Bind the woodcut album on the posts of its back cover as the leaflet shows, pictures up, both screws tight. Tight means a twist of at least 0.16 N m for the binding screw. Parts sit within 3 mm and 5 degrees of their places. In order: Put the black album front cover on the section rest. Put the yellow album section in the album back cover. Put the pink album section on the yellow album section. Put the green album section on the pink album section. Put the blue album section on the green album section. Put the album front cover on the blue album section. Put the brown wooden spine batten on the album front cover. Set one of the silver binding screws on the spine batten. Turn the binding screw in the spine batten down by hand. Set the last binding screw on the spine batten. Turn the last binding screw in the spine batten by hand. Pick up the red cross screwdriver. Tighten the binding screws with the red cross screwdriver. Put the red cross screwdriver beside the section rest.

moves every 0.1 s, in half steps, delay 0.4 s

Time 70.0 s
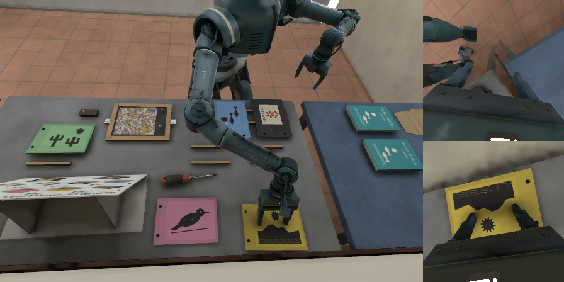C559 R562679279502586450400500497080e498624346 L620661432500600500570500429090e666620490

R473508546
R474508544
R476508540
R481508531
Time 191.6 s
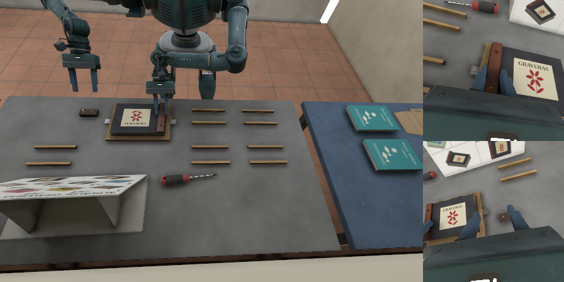C559 R391649389503571429400500496060e342608486 L459670383503564423400500496033e533629422

L500494500
R500500500500502500500 L504484499
R499502498503504497500 L511474501
R496506498508510491462 L535468505501500502512
R492510499514520483500 L567470509
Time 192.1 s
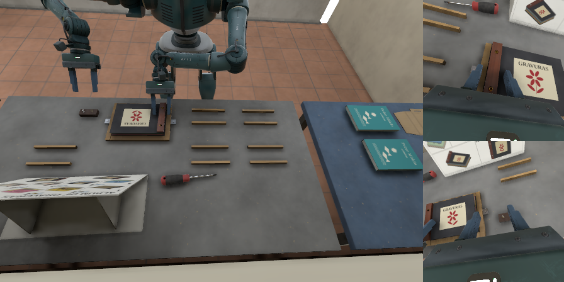C559 R391649389503571429400500496060e342608486 L459670383503564423400500496048e533629422

R489514499519530476500 L595474512503500500500
R487518497524536472500 L615480514
R485520497526540471500 L626482515504498499500
R485518497527542473500 L628482517504498499500
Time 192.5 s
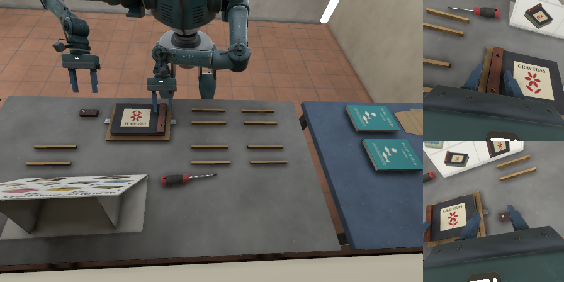C559 R390650389502573431400504500055e343608485 L462665384503564423400500497052e537626421

R483518498527544476500 L626482515
R483520498526544478500 L628484517503500500500
R484520500528546480500e506502466 L628484517506500501500
R484518500527548483500e509500464 L628482517
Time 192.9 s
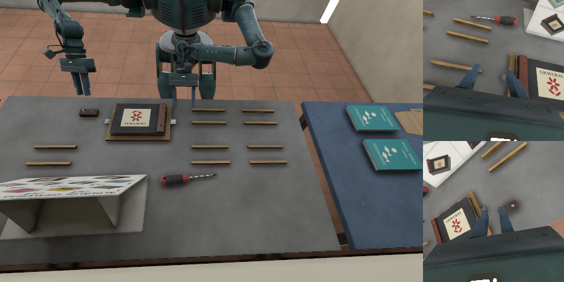C559 R387653388502582443406521527022e343609481 L486660386503565424400500496060e560623425

R483516498527548486500 L626482515504498499500
R483518498525548487500 L628484517
R485518497525550490500 L628482517503500500500
R484518500526550491500 L628482517503500500500
